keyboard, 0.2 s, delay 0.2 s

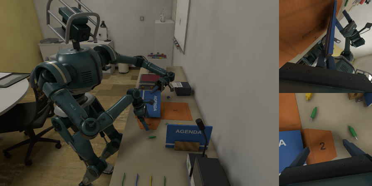R 40 625 793, 39 92 -6, -11 -2 -99, 110. L 79 553 1038, -73 35 -59, -4 -88 -47, 8. Base. Camera 1435, -1 47 88, 100 2 0

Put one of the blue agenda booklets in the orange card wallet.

R> f2 w5 L> f1 z15
